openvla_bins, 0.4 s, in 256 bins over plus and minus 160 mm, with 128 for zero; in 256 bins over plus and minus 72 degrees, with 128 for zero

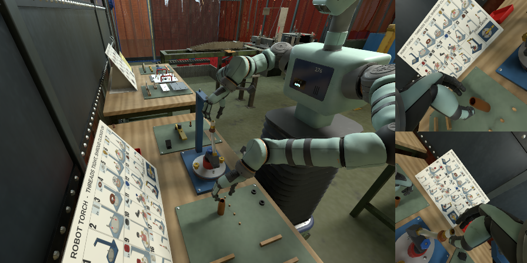R 60 -56 698, -7 82 57, -91 19 -38, 26, tips 13 20 104, 20 59 105, 6 58 105. L 91 217 624, -1 84 55, 94 -17 29, 35, tips 13 -16 105, 20 -63 105, 5 -63 105. Base. Camera 624, 1 -84 -55

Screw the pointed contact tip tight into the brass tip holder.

128 118 122 128 128 128 82 128 128 128 128 128 128 128 128 128 128 128 128 128 128 128 110 128 128 128 128 128 128 128 128 128 128 128 128
